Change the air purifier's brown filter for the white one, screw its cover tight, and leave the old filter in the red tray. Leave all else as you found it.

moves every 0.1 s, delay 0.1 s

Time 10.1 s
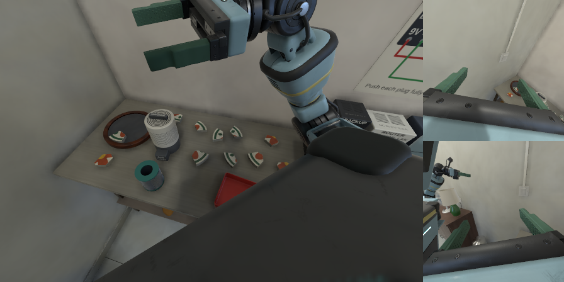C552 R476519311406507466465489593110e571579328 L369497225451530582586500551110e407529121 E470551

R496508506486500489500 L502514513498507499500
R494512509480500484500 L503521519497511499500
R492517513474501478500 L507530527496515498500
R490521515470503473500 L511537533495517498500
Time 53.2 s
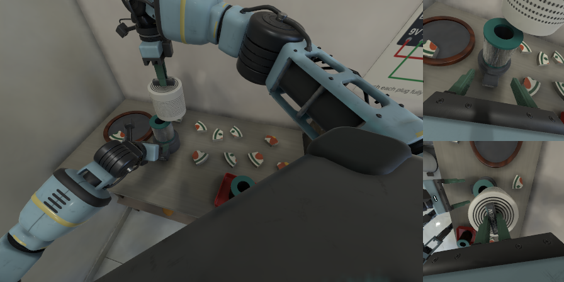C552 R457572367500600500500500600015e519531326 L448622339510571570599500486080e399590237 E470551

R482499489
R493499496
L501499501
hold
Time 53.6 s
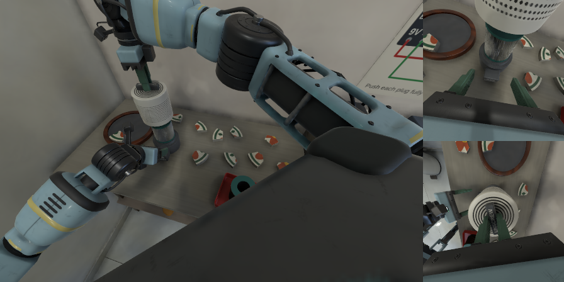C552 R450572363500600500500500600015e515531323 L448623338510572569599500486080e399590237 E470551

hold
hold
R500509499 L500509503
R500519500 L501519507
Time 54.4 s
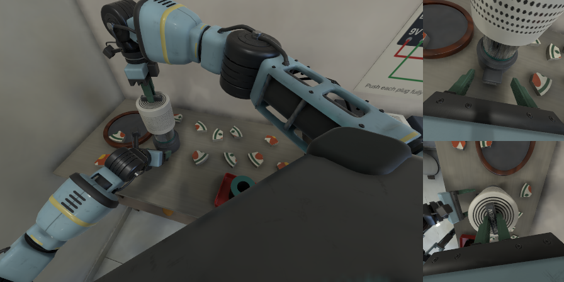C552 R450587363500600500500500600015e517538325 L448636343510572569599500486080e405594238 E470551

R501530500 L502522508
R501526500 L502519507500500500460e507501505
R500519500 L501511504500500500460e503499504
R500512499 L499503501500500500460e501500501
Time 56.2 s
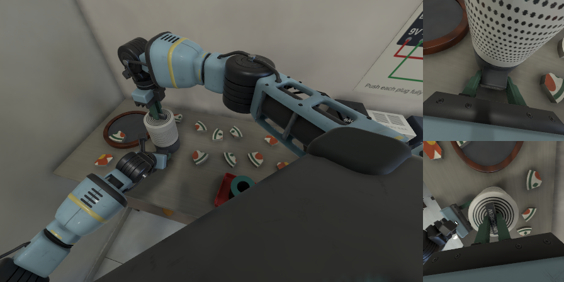C552 R450602363500600500549500587015e518547326 L449644346510572569599500486050e408596240 E470551

R499500501500553499500
R500501501500553500500
R500501501500553500500
R500501501500552500500
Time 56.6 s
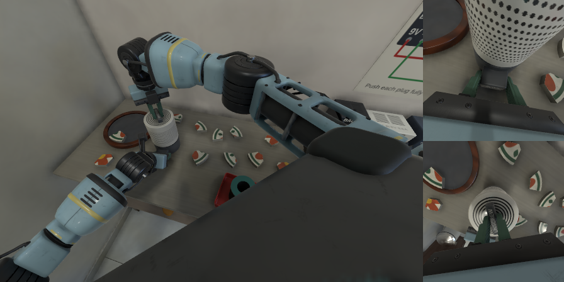C552 R450602363500600500596500527015e517547326 L449644346510572568599500486050e408596240 E470551

R500500500500553500500
R500500501500553500500
R500500501500553500500
R500500501500553499500
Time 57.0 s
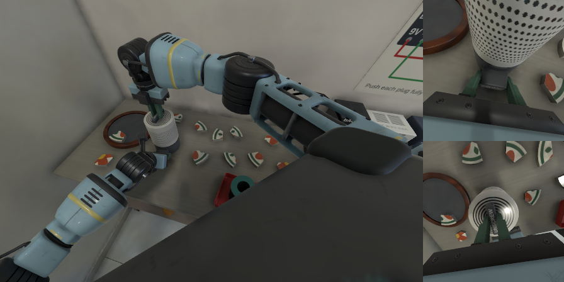C552 R450602363500600500588500452015e518547326 L449644346510572568599500486050e408596240 E470551

R500500501500553500500
R501500500500553500500
R501500500500553500500
R500500501500550499500
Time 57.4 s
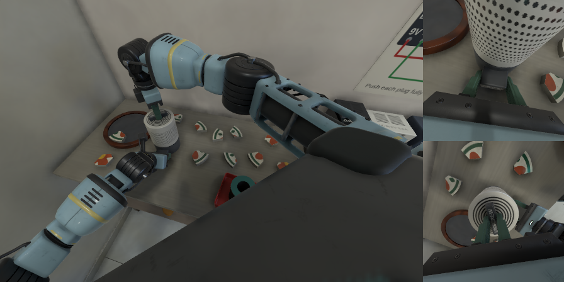C552 R450603363500600500528500404015e518548326 L449644346510572569599500486050e408596240 E470551

R500500501500539499500
R501501500500527500540
R501501500500514500540
R501500500500504499540
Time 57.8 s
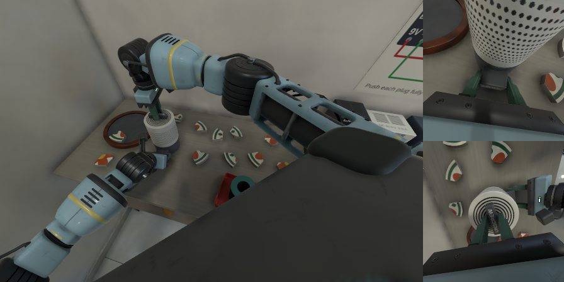C552 R450603363500600500485500401037e518548326 L449644346510572569599500486050e408596240 E470551

R500500499500500499540
R500500500500500500529
R500500500
hold
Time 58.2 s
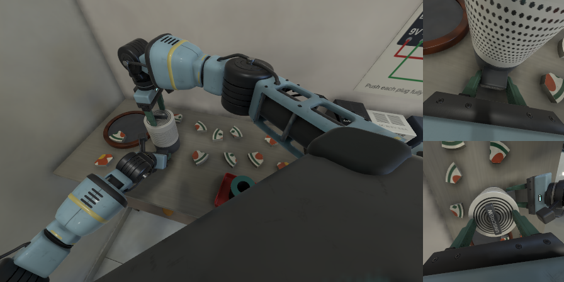C552 R450603363500600500485500401080e517548326 L449644346510572569599500486050e408596240 E470551

hold
R500500499500497500500
R500500500500487500500
R500500500500475500500
R500500500500460500500
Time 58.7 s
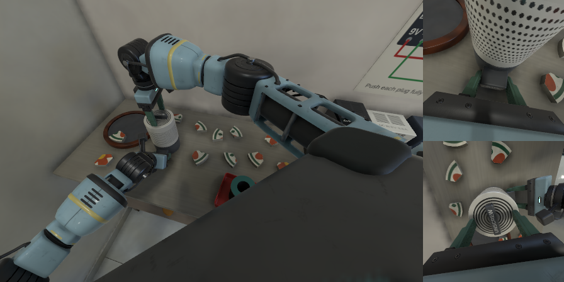C552 R450603363500600500498500400080e517548326 L449644346510572569599500486050e408596240 E470551

R500500500500450500500
R500500500499446500500
R500500500499444500500
R500500500500444500500
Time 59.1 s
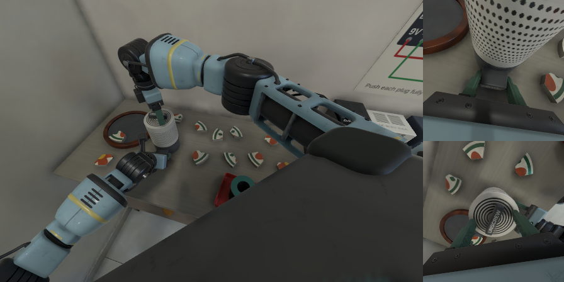C552 R450603363500600500566500425080e517548325 L449644346510572569599500486050e408596240 E470551

R500500500500444501500
R500500500500444501500
R500500500500445500500
R500499499500445500500
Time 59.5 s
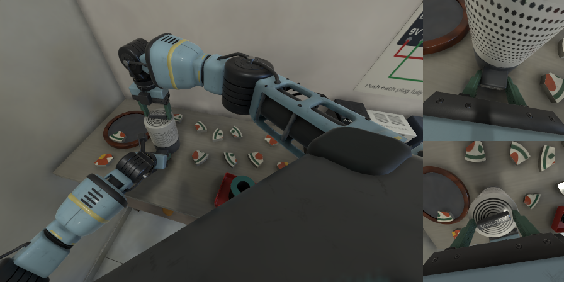C552 R450603363500600500600500499080e517547326 L449644346510572569599500486050e408596240 E470551

R500499499500444500500
R500500500500444500500
R500500501500445500460
R500500500500445500460
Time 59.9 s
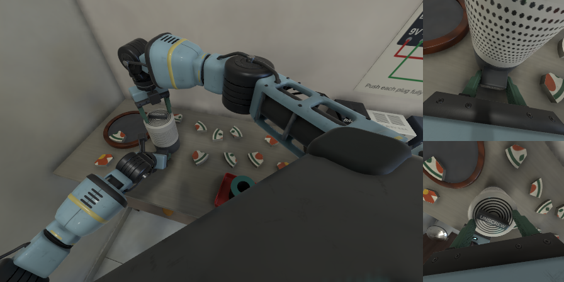C552 R450603363500600500568500573080e517547326 L449644346510572569599500486050e408596240 E470551

R500500500500448500460
R500500500499467500460
R500500500499492500460
R500500500500519500470
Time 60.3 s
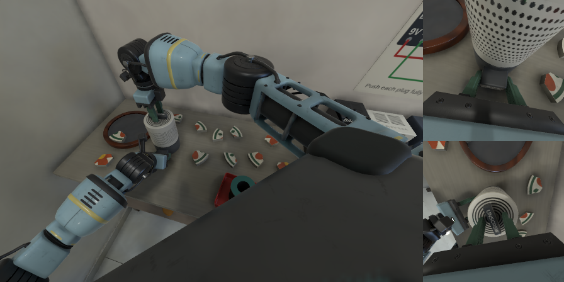C552 R450603363500600500515500599023e517547325 L449644346510572569599500486050e408596240 E470551

R500500501501539500500
R500500501501549500500
R500500501501550500500
R500500501501550500500
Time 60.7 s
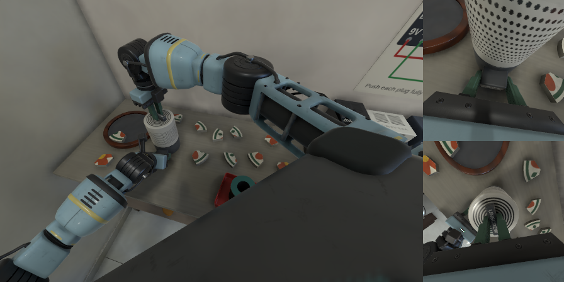C552 R450603363500600499566500575015e517547326 L449644346510572569599500486050e408596240 E470551

R500500501501550500500
R500500501501550499500
R500500501501550499500
R500500501501550499500
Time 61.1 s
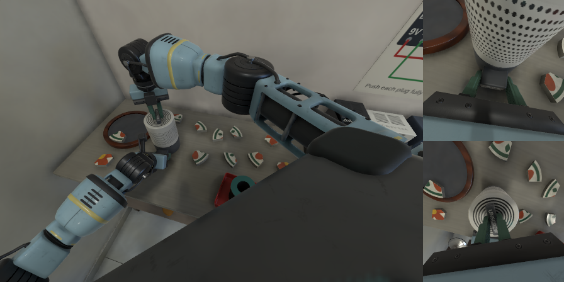C552 R450603363500600499600500510015e517547326 L449644346510572569599499486050e408596240 E470551

R501500501501550499500
R501500501501550499500
R500500501501550499500
R500500501500550499500
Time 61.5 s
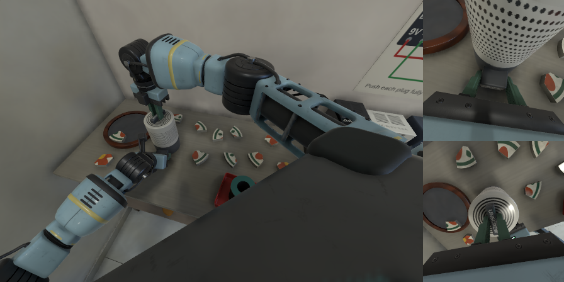C552 R450603363499600500580500440015e518548326 L449644346510572569599499486050e408596240 E470551

R500500501500550499500 L500500500
R500500500500549499500
R500500500500548499500
R501500500500538499500
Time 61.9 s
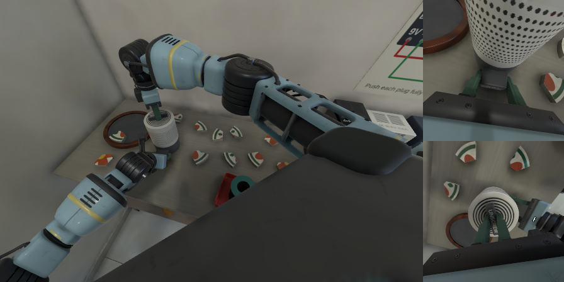C552 R450603363499600500518500402015e518548326 L449644346510572568599499486050e408596240 E470551

R501500500500526499500
R500500500500513499500
hold
hold
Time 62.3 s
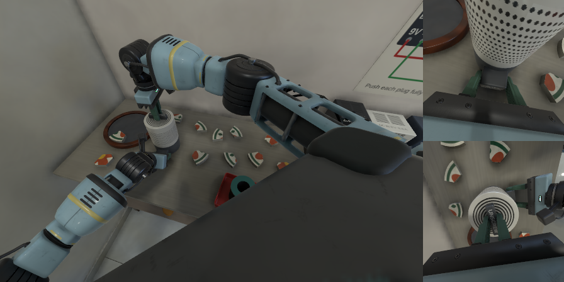C552 R450603363499600500485500401015e518548326 L449644346510572569599499486050e408596240 E470551

R500500501500500499540
R500500501500500499540
R501500500500500499540
R500500499500500499540
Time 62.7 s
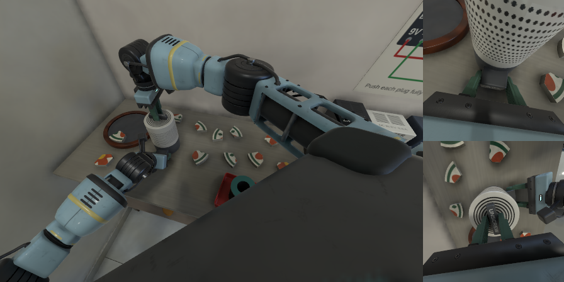C552 R450603363500600500485500401037e518548326 L449644346510572569599500486050e408596240 E470551

R500500500500500500536
hold
hold
hold
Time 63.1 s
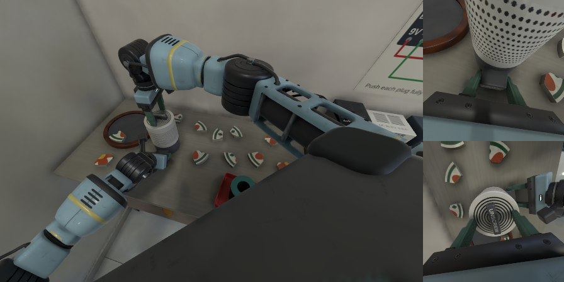C552 R450603363500600500485500401080e518548326 L449644346510572569599500486050e408596240 E470551

R500500500500497500500
R500500500500487500500
R500500500500475500500
R500500500500460500500
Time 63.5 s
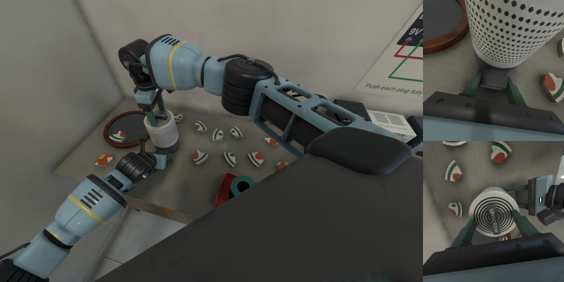C552 R450603363500600500498500400080e518548326 L449644346510572569599500486050e408596240 E470551

R500500500500450500500
R500500500500445500500
R500500500500444500500
R500500500500444500500
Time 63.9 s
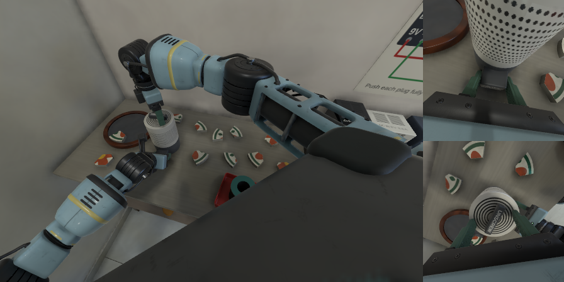C552 R450603363500600500567500425080e517548326 L449644346510572569599500486050e408596240 E470551

R500500500500445500500
R500500500499445500500
R500500500499444500500
R500500500500444500500
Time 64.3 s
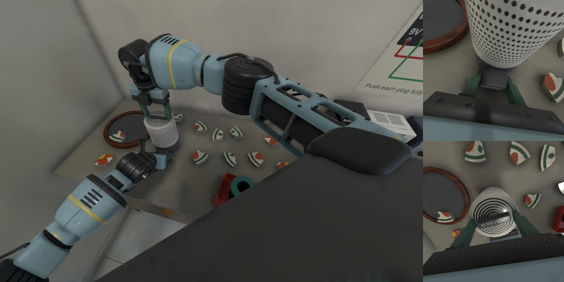C552 R450603363500600500600500499080e517547325 L449644346510572569599500486050e408596240 E470551

R500500500500444500500
R501500500500445500500
R500500500500445501460
R500500500500444501460
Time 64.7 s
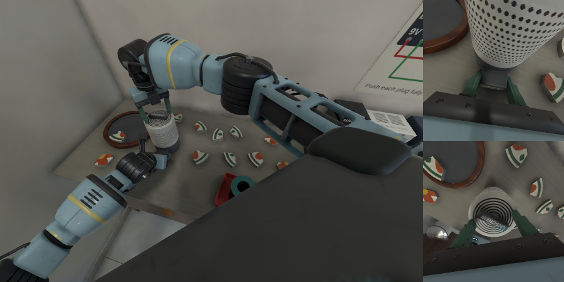C552 R450603363500600500568500573079e517547326 L449644346510572569599500486050e408596240 E470551

R500500500500448500460
R500500500500468500460
R500500500500492500460
R500500500500521500470
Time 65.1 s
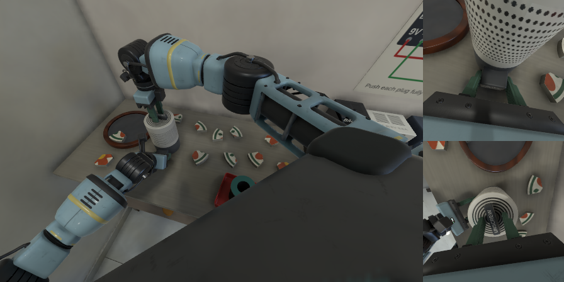C552 R450603363500600500516500599022e518547326 L449644346510572569599500486050e408596240 E470551

R500500501500544500500
R500500501500554500500
R500500501500555500500
R500500500500555500500
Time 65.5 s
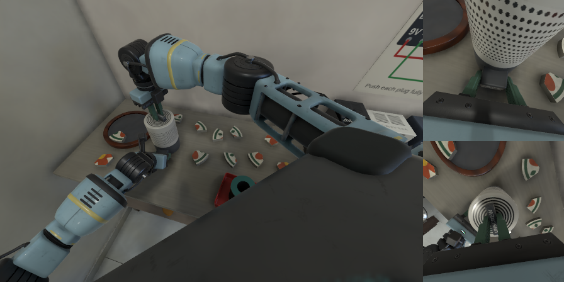C552 R450603363500600500571500571015e517547326 L449644346510572569599500486050e408596240 E470551

R500500500500555500500
R500500501500555500500
R500500501500556500500
R500500501501556499500
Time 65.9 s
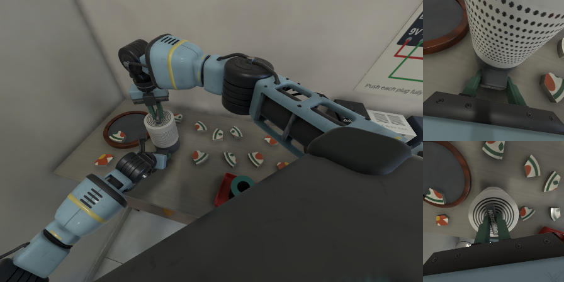C552 R450603363500600500600500496015e517548326 L449644346510572569599500486050e408596240 E470551

R500500500501555499500
R500500501501555500500
R501500501501554500500
R500500501500548499500
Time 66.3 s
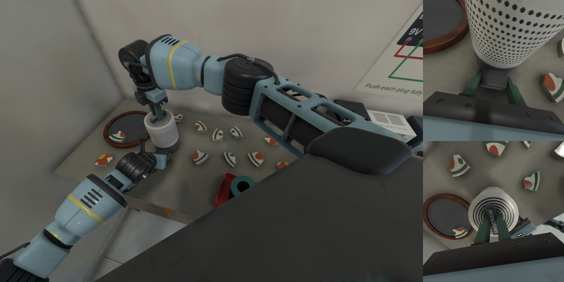C552 R450604363499600500565500424015e518548326 L449644346510572569599500486050e408596240 E470551

R500500501500540499500
R500500501501533499500
R501500500501528499500
R501500501500524499500
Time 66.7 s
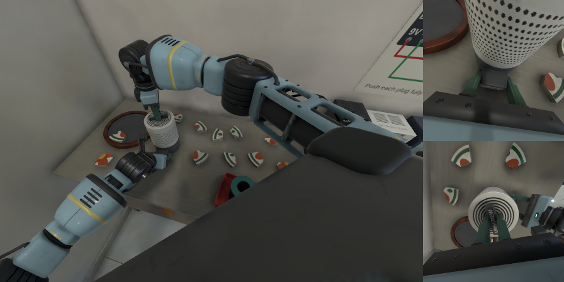C552 R450604363500600500515500401015e518548326 L449644346510572569599499486050e408596240 E470551

R501500501500520499500
R500500501500516499500
R500500501500512499500
R500500501500509500500
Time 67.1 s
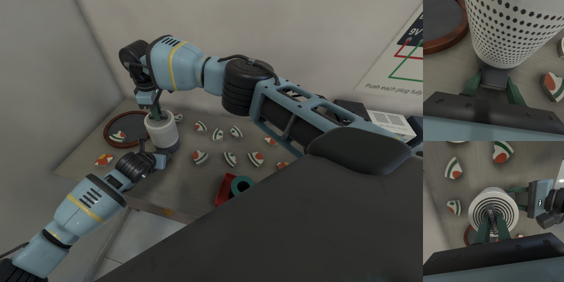C552 R450604363500600500492500400016e517548326 L448644346511572569599499485050e408595240 E470551

hold
hold
R501500501500501500540
R501498501500499500540 L502500500500498500530
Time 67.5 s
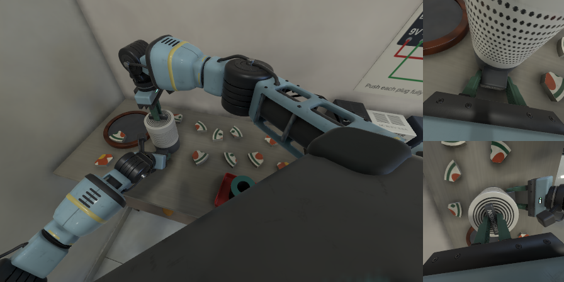C552 R450604363500600500489500401016e518548326 L448644346511572569599500485050e408595240 E470551

R500490501500499500540
R500480499501499500540 L500499500
R502473497502498501535 L498492496
R506471495504496503500 L498483491
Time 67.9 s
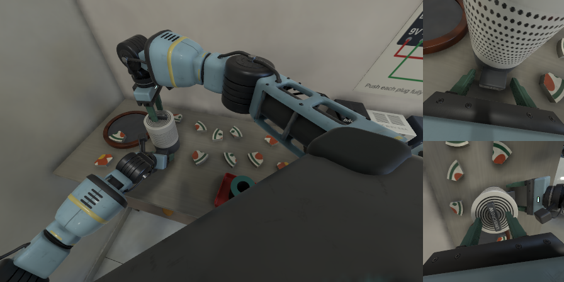C552 R450598363500600501492501400066e520545327 L449643345510572569599500486080e407596239 E470551

R509478491507493505500 L498477488
R512486488509490507500 L497475486
R515490486510488508500 L494474483
R516488484511487509500 L491473480
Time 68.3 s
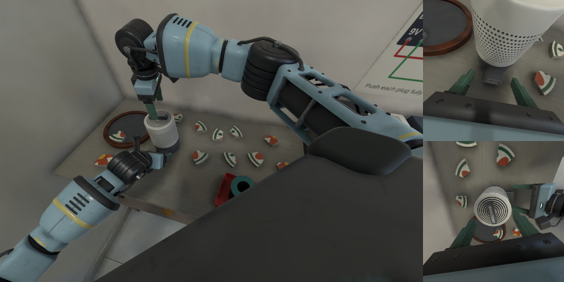C552 R454589359490599512503512401080e536543334 L448633340510572569599500486080e401594236 E470551

R515489484511487508500 L487474477
R512491487509489506500 L484476476
R507495491505493504500 L483480477e478488483
L485485482
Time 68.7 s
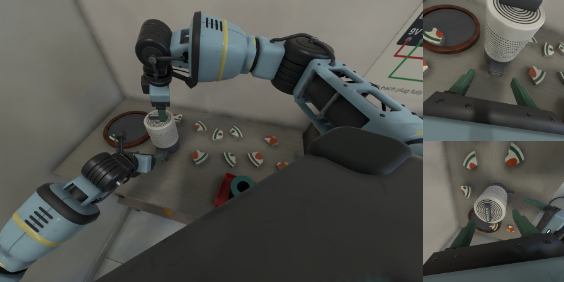C552 R460585353477594524517529406080e550542337 L442622330510572569599500486080e392590228 E470551

L490490488
hold
hold
hold
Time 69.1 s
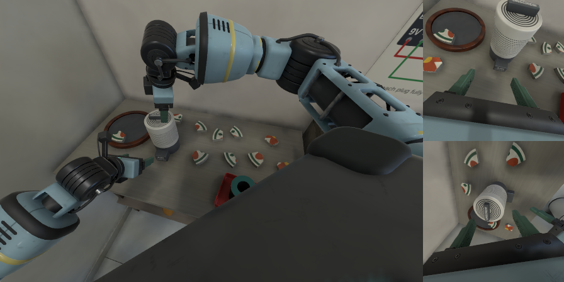C552 R460585353476594524518529406080e550542337 L438619325510572569599500486080e389588225 E470551

hold
hold
hold
hold
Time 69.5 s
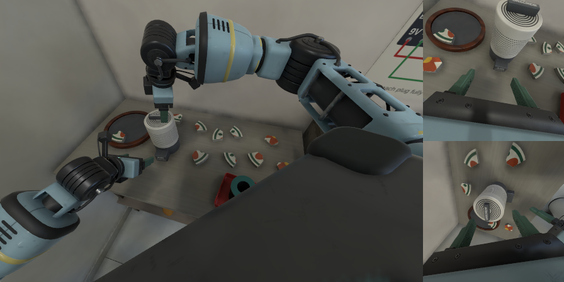C552 R460585352476594524518529406080e550542337 L438619326510572569599500486080e389588225 E470551

hold
hold
hold
hold
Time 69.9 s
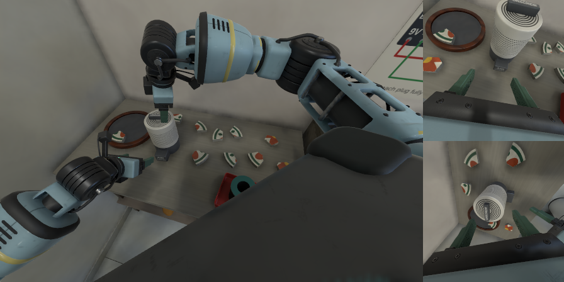C552 R460585353476594524518529406080e550542337 L438619326510572569599500486080e389588225 E470551

done
